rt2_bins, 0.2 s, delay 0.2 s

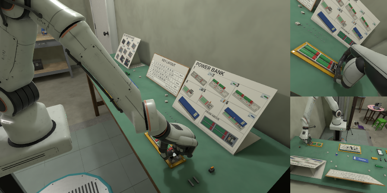R 532 -331 29, 0 0 -100, 100 -1 0, 0, tips 24 51 155, 26 79 157, 9 64 89, -15 61 80, -31 59 72. Base. Camera 235 -671 557, 40 77 -50, 88 -48 -3

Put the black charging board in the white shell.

0 131 127 124 128 128 126 254 128 128 128 128 128 128 128 128 128 128 128 128 128 128 128 128 128 128
